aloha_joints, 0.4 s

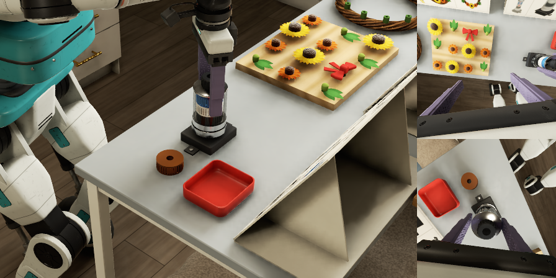R joints 112 19 -109 81 -68 83 19, 509 -83 103, 0 0 -100, -61 79 0, 77. L joints 130 26 -115 69 -55 98 -143, 522 196 259, 0 0 -100, 0 -100 0, 128. Torso joints 304. Camera 943 -1141 889, -30 73 -61, 92 40 3
[2.263, 0.454, -2.014, 1.197, -0.967, 1.709, -2.496, 1.00, 1.949, 0.327, -1.901, 1.409, -1.184, 1.441, 0.335, 0.61, 0.304]

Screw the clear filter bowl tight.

[2.263, 0.455, -2.014, 1.198, -0.967, 1.709, -2.496, 1.00, 1.893, 0.344, -1.815, 1.412, -1.253, 1.492, -0.516, 0.61, 0.305]
